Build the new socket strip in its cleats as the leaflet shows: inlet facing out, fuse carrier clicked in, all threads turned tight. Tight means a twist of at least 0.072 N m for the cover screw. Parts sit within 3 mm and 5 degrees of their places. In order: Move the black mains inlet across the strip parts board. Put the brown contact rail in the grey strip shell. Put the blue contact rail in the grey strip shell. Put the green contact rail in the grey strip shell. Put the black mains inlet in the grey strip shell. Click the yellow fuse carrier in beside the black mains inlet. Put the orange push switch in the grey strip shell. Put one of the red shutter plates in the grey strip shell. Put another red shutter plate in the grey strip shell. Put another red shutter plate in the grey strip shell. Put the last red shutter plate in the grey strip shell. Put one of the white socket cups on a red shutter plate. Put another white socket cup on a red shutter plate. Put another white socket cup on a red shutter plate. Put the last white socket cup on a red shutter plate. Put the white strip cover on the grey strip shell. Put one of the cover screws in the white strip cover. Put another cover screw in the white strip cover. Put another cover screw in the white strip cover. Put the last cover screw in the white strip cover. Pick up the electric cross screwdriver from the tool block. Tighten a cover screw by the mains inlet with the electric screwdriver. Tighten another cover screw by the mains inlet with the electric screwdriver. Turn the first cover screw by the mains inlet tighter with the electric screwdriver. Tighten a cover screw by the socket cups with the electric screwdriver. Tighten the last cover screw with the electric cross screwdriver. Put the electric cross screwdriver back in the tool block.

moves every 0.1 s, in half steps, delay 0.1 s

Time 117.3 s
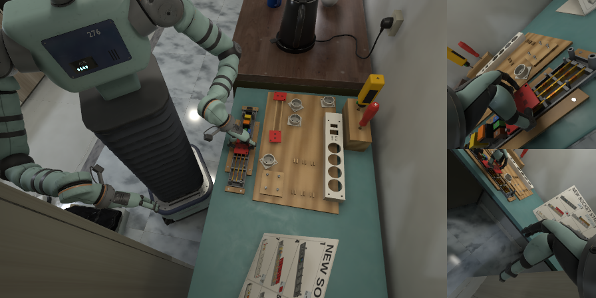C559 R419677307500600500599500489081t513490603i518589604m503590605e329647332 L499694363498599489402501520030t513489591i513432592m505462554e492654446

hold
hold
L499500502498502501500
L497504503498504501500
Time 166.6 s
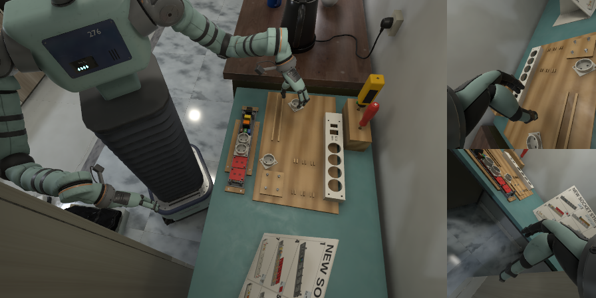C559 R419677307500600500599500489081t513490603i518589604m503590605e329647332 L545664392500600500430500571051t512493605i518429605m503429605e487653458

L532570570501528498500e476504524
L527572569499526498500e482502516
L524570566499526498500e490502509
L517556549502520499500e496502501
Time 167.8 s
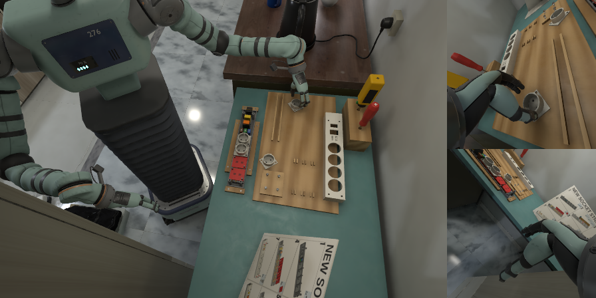C559 R419677307500600500599500489081t513490603i518589604m503590605e329647332 L557692416500600500457501590051t512493605i518429605m503429605e482654463

hold
hold
L496496499
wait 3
L497508503500502500500
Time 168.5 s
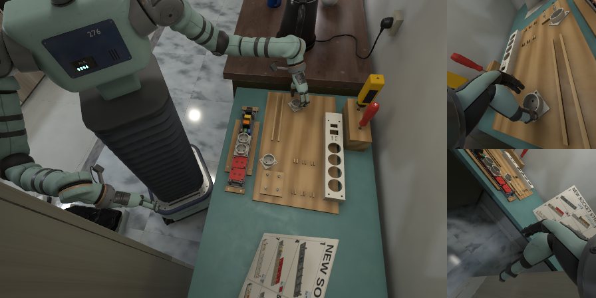C559 R419677307500600500599500489081t513490603i518589604m503590605e329647332 L557692415500600500457501590051t512493605i518429605m503429605e481654463

L495522504
L496520501
L496510501
L496504501
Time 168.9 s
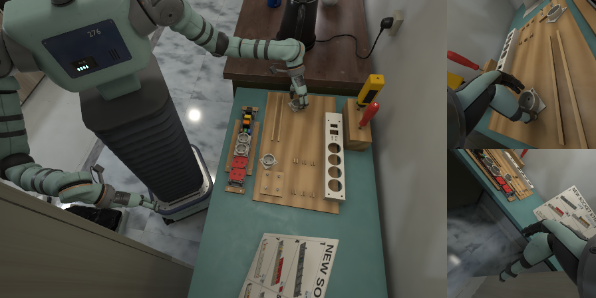C559 R419677307500600500599500489081t513490603i518589604m503590605e329647332 L557696416500600500458501591051t512493605i518429605m504429605e481655462

hold
hold
Lt501498500i500503500m500503500
Lt501492500i500509500m500508500
Lt500499500i500502500m500502500
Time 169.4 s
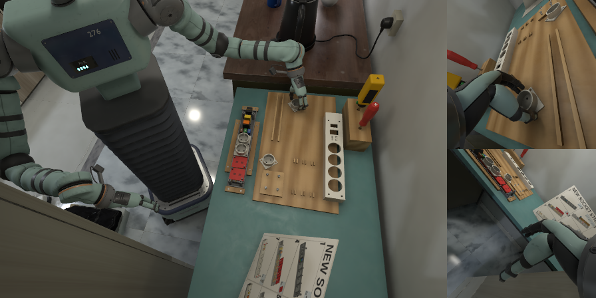C559 R419677307500600500599500489081t513490603i518589604m503590605e329647332 L556697416500600500458500591051t512493605i518429605m504429605e481655462

Lt500494500i500503500m500502500
Lt500499500i500502500m500503500
Lt500496500i500505500m500505500
Lt500496500i500505500m500505500
Li500502500m500501500
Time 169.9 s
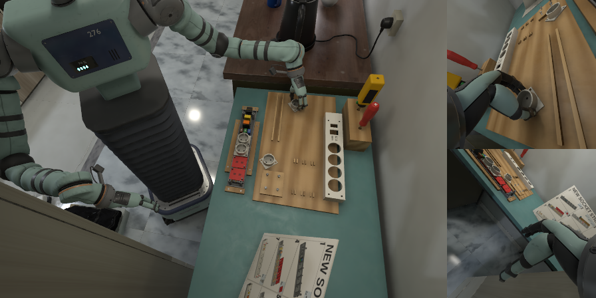C559 R419677307500600500599500489081t513490603i518589604m503590605e329647332 L556697416500600500458500591039t513487605i518436605m504436606e481655462

Lt501489498i500504499m500502499
Lt501483496i499508498m500504498
Li499509498m500505498
Lt501484497i499512498m500508498
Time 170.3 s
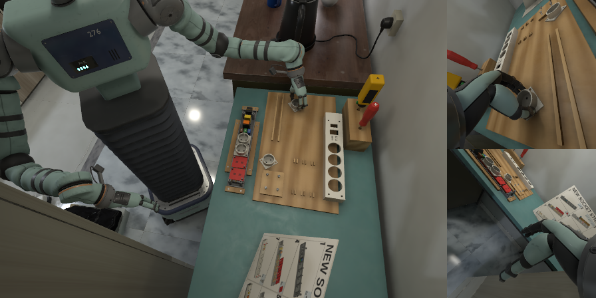C559 R419677307500600500599500489081t513490603i518589604m503590605e329647332 L556697416500600500458500591036t513485604i518437605m503436605e481655462

hold
hold
L498476501t501483497i500510498m501506499
L496454499
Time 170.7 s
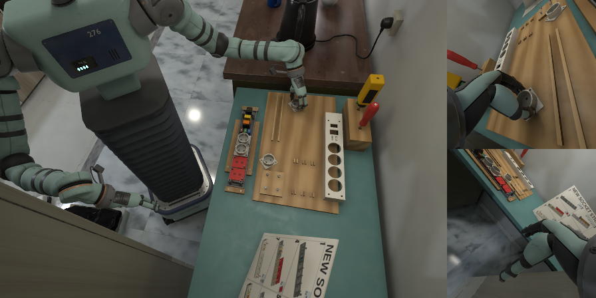C559 R419677307500600500599500489081t513490603i518589604m503590605e329647332 L556697416500600500458500591036t513486604i517438605m503437605e481655462

L484442490500496500500
L474440477500490500500e493498511
L453460454500480500500e475516495
L434484432498472501500e456532480
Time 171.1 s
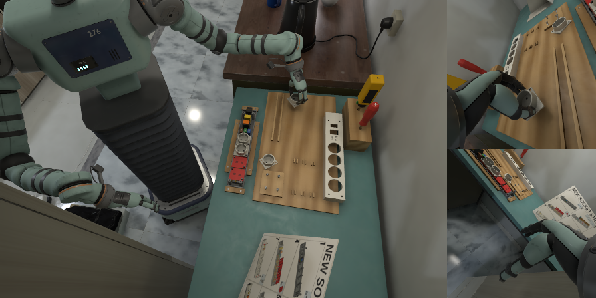C559 R419677307500600500599500489081t513490603i518589604m503590605e329647332 L553685412501600500453500588036t513485604i518438605m504437605e480654465

L427496424498470501500e450538467
L427498424501468502500e451538456
L427498424501468502500e450538444
L427496424498470501500e445536435
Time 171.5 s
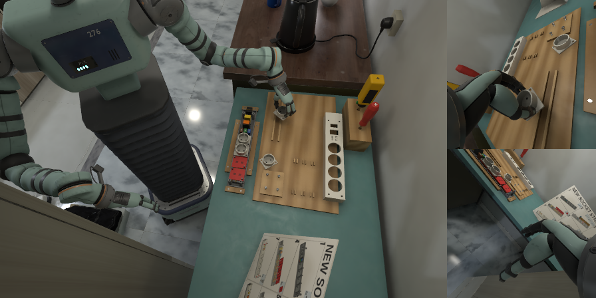C559 R419677307500600500599500489081t513490603i518589604m503590605e329647332 L537685395500600501433500574036t513485604i518438605m504437605e470661458

L427496426498470501500e453528443
L427496424498468501500e473516460
L427496426500468500500e488508468
L428498428500468500500e495506462
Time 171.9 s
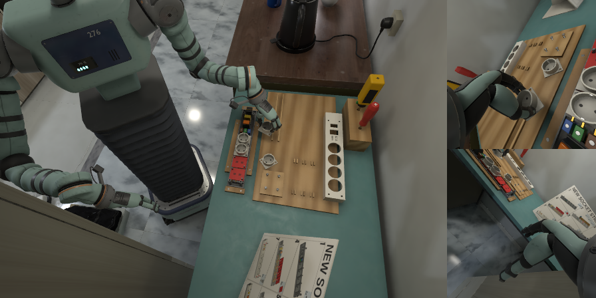C559 R419677307500600500599500489081t513490603i518589604m503590605e329648332 L521685378500600500417500556036t513485604i518438605m504437605e460667446

L427498426499468502500e498506452
L429498425499470502500e499506442
L432496427498470501500e497504436
L434498432498472501500e495502435
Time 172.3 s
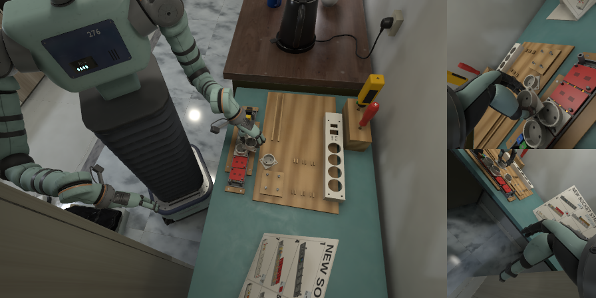C559 R419677307500600500599500489081t513490603i518589604m503590605e329647332 L505685361500600500406500535036t513485604i518438605m504437605e459669436

L449506451500478500500e501498454
L470516471500486500500e508498477
L486518489e513498494
L498514499499498502500e516498504
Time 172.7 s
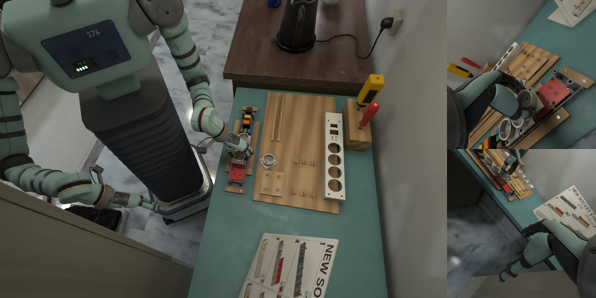C559 R419677306500600500599500489081t513490603i518589604m503590605e329647332 L496687351501600500402501521036t513485604i518438605m504437605e460669426

L501508502e518496505
Le516496506
L499500502
hold
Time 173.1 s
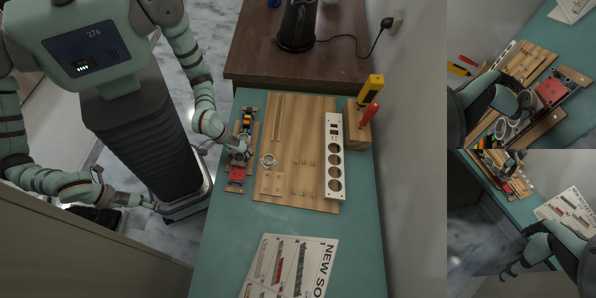C559 R419677307500600500599500489081t513490603i518589604m503590605e329647332 L496689351500600499402500520036t513485604i518438605m504437605e463668427

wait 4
L501498502
hold
L501498502
hold
hold
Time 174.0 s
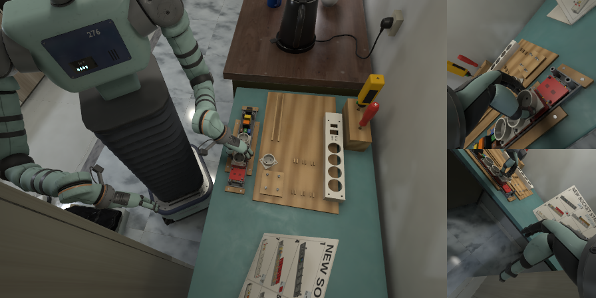C559 R419677307500600500599500489081t513490603i518589604m503590605e329647332 L496690351499600499402500521036t513485604i518438605m504437605e463668427

L498502501501498498500
L498504501e513498500
L498504501499500498500
L500502500499504498500
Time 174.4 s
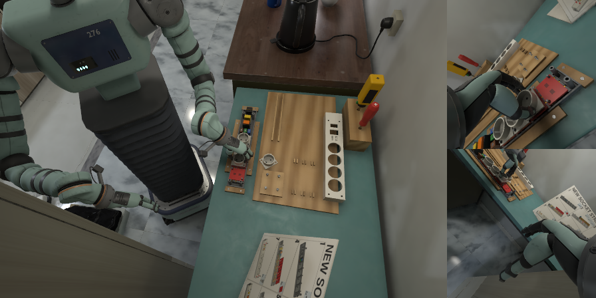C559 R419677307500600500599500489081t513490603i518589604m503590605e329647332 L496691351501600500402501520036t513485604i518438605m504437605e464668427

L498500501500502500500
L499500502500498500500
L501500502500494500500
L499498502500494500500
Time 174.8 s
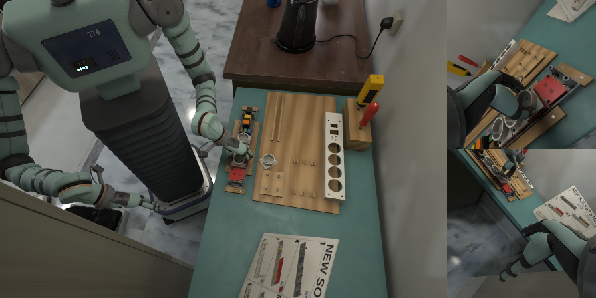C559 R419677307500600500599500489081t513490603i518589604m503590605e329647332 L496692351501600500402501520036t513485604i518438605m504437605e465668428

L498498501
L499500502500502500500
L499498502500504500500
hold
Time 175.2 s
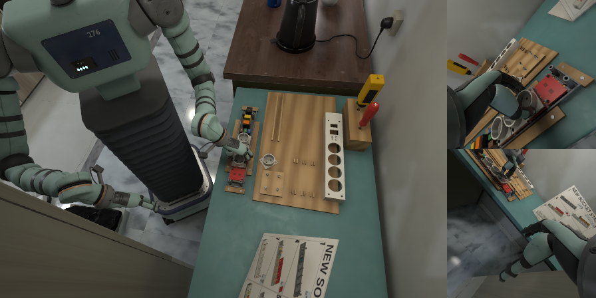C559 R419677306500600500599500489081t513490603i518589604m503590605e329647332 L496692351501600500402501519036t513485604i518438605m504436605e464668427

hold
L500502500
L500506500
L499504502
L499500502t500487498i500508499m500505499
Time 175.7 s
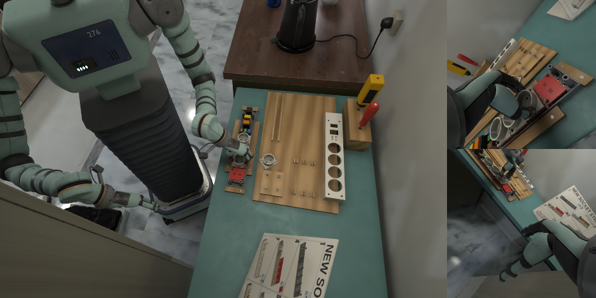C559 R419677307500600500599500489081t513490603i518589604m503590605e329647332 L496693351501600500402501519036t513485604i518438605m504436605e465668428

Lt500496500i500503500m500502500
Lt500501500i500499500m500499500
Lt500501500i500499500m500499500
Lt500501500i500498500m500498500
Lt500502500i500498500m500497500
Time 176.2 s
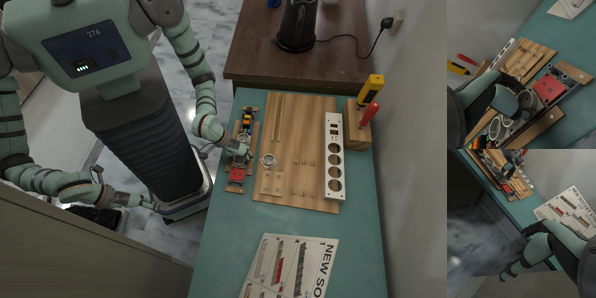C559 R419677307500600500599500489081t513490603i518589604m503590605e329647332 L496693351501600500402501519039t513487605i518436605m504435606e465668428

Lt500505500i500494500m500495500
Lt500505500m500495500
Li500496500
hold
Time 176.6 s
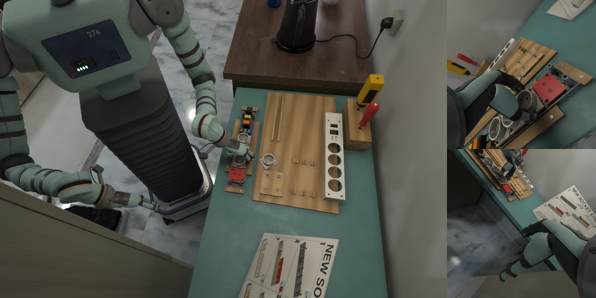C559 R419677307500600500599500489081t513490603i518589604m503590605e329647332 L496693351501600500402501519049t513492605i518430605m504430606e465668428

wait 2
L505480503500498500500i499499500
L515464502500494500500
L547468503500486500500e513496475
L578480503500478500500e531490472
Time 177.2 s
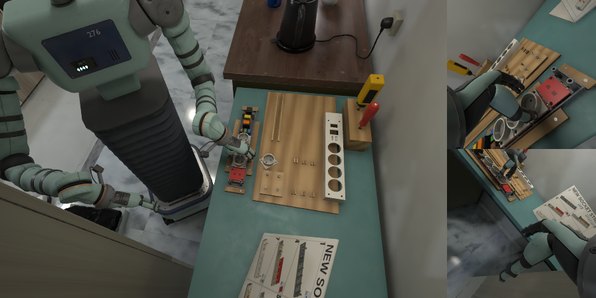C559 R419677307500600500599500489081t513490603i518589604m503590605e329647332 L498690351501600500402501517051t513493605i518429605m504429606e464668426

L593490503500476500500e537486470
L593496503500476500500e537484472
L570506504498480501500e532486482
L543514504498488499500
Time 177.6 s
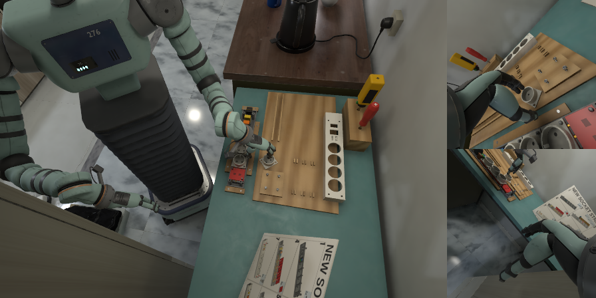C559 R419677306500600500599500489081t513490603i518589604m503590605e329647332 L517687351500600500400500500051t513493605i517429605m504429606e472665420

L521514502499494498500
L507512502
L501508502
L498502501
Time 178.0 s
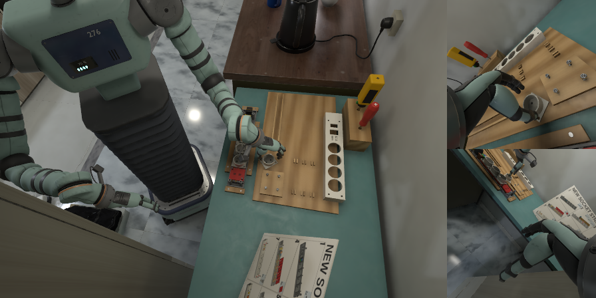C559 R419677307500600500599500489081t513490603i518589604m503590605e329647332 L523691351500600500400500494051t513493605i517429605m504429606e475664419

L498500501
hold
hold
hold
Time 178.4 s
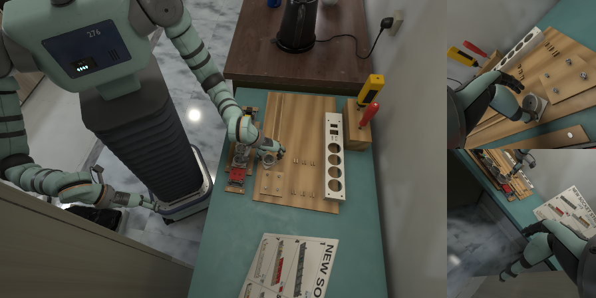C559 R419677307500600500599500489081t513490603i518589604m503590605e329647332 L523692351500600500400500494051t513493605i517429605m504429606e475664419

L497512505
L497524509
L498520507
L499512502
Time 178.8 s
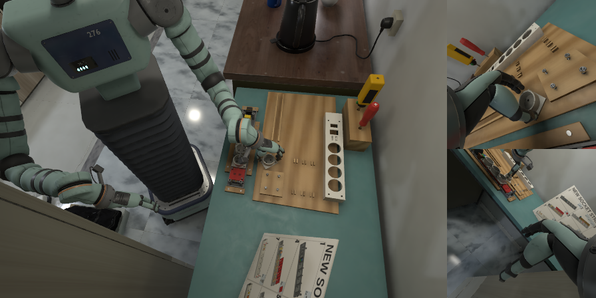C559 R419677307500600500599500489081t513490603i518589604m503590605e329647332 L523696352500600500400500494051t513493605i517429605m504429606e475664421

hold
hold
Lt500498500i500502500m500503500
Lt500492500i500508500m500505500
Lt500489500i500510500m500505500
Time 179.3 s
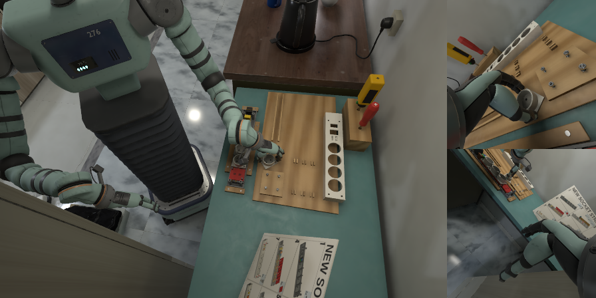C559 R419677307500600500599500489081t513490603i518589604m503590605e329647332 L523697352500600500400500494051t513493605i517429605m504430606e475664422

Lt500496500i500505500m500506500
Lt500501500i500501500m500506500
Lt500497499i500504499m500501499
Lt501489498i500508499m500501499
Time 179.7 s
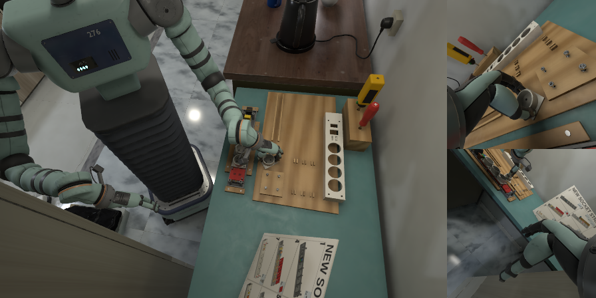C559 R419677307500600500599500489081t513490603i518589604m503590605e329647332 L523697352500600500400500494039t512488605i517436606m504436606e475664422

Lt501486498i500508499m500501499
Lt501488498m500503499
Lt501487498i500509498m500504499
Li500510498
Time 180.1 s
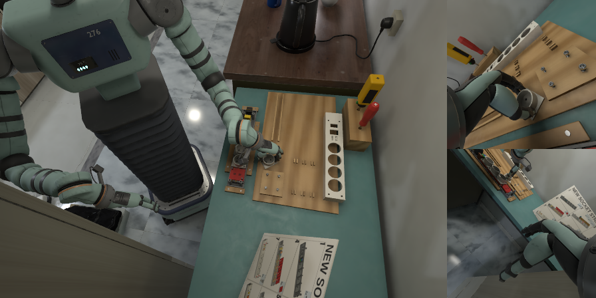C559 R419677307500600500599500489081t513490603i518589604m503590605e329647332 L523697352500600500400500494037t513486604i518437606m504436605e475664421

hold
Lt501487498m500504499
L499494502t501486497i499510498
L498478501500502500500
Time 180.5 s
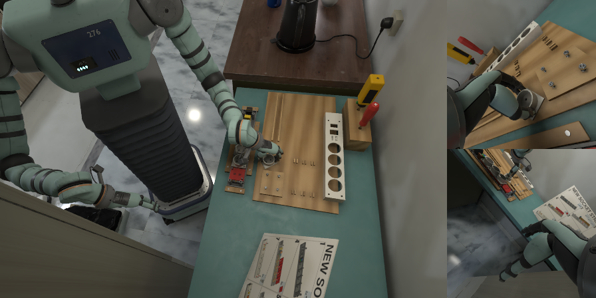C559 R419677307500600500599500489081t513490603i518589604m503590605e329647332 L523697352500600500400500494036t512486604i518437605m504436605e475664422

L493460498500504500500
L474446489500516500500t502485497i500511498m500505499e499500496
L451442482500532500500
L429460473499546498500t502484497i499512498
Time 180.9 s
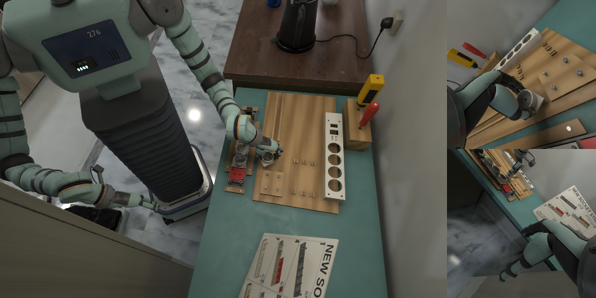C559 R419677307500600500599500489081t513490603i518589604m503590605e329647332 L520690351500600500400500500036t512485604i518437605m504436605e475664421

L414484465499556498500t502483497
L412496464500558500500e513496517
L417500467501554502500e521494513
L438508475501542502500
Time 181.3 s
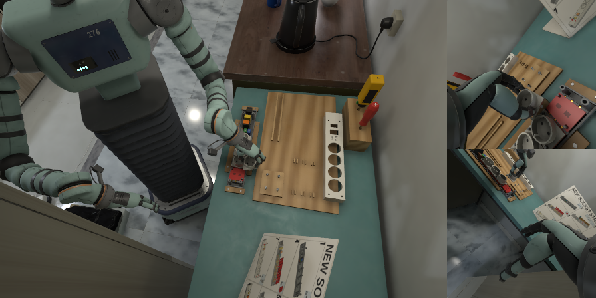C559 R419677307500600500599500489081t513490603i518589604m503590605e329647332 L503685344501600500408501538036t513485604i517437606m503436605e475664424

L462518484501526502500
L479518494499514502500
L491514498
L498508501
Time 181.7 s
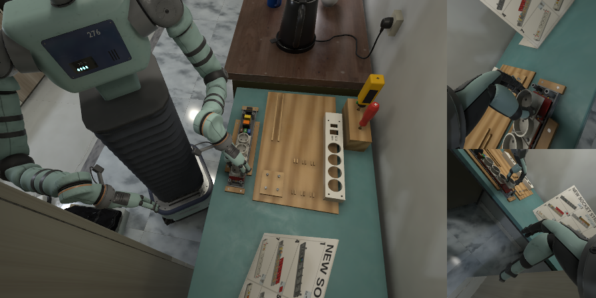C559 R419677306500600500599500489081t513490603i518589604m503590605e329647332 L493688340500600500419501558036t513485604i517437606m503436605e478663426

L501502502500500500500
L501500502
hold
hold
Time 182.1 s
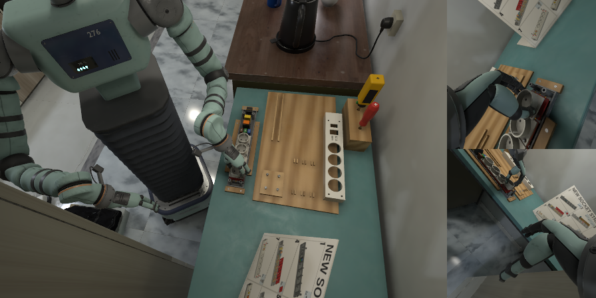C559 R419677307500600500599500489081t513490603i518589604m503590605e329647332 L493690339500600500419500559036t513485604i517437606m503436605e478663426

hold
L499500502496498501500t500484497
L497502503492496502500
L496504501494500502500
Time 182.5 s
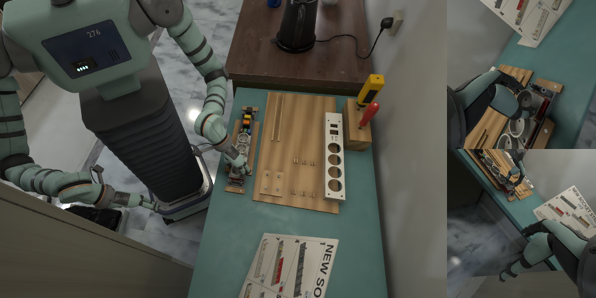C559 R419677307500600500599500489081t513490603i518589604m503590605e329647332 L493690340500600498418501558036t513485604i517437606m503436605e478663427

L498502501498504501500
L501500502
L499500502500498500500
L498500501500494500500
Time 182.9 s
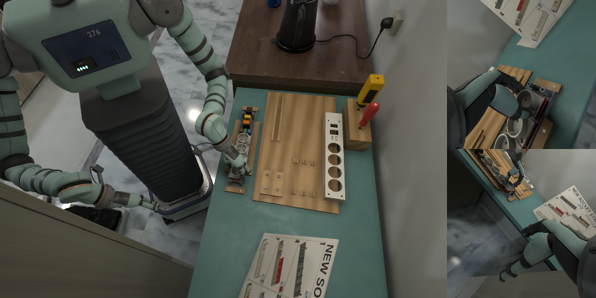C559 R419677307500600500599500489081t513490603i518589604m503590605e329647332 L493691340499600496419501558036t512485604i517437606m503436605e479663428

L498500501500492500500
L501500502500498500500
L499500502500504500500
hold
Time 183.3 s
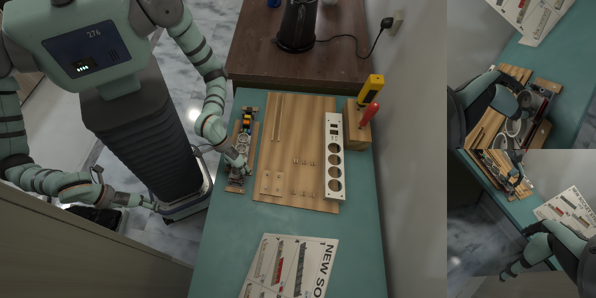C559 R419677307500600500599500489081t513490603i518589604m503590605e329647332 L493692339499600496417501556036t512485604i517437606m503436605e477664428

hold
L498500501500498500500
L498504501
L498504501502498499500
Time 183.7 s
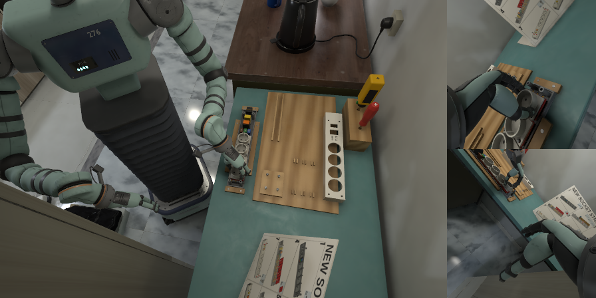C559 R419677307500600500599500489081t513490603i518589604m503590605e329647332 L493692339499600496417501556036t512485604i517437606m503436605e477664428

L498502501t501487498i500509498m500504499
Lt500496500i500503500m500501500
L499498502t500501500i500499500m500499500
Lt500501500i500499500
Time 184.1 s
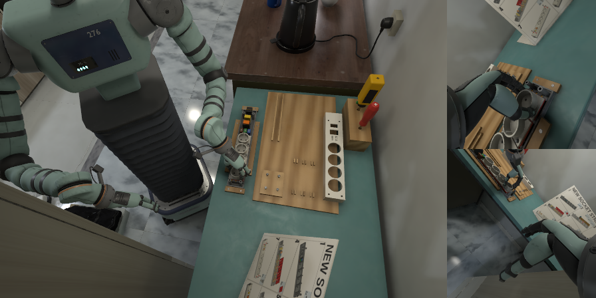C559 R419677307500600500599500489081t513490603i518589604m503590605e329647332 L493693339499600497417501556037t512486604i517437606m503436605e477664427

Lt500501500i500498500m500498500
Lt500502500i500498500m500497500
Lt500505500i500493500m500494500
Li500492500
Lt501504500i500495500m500497500
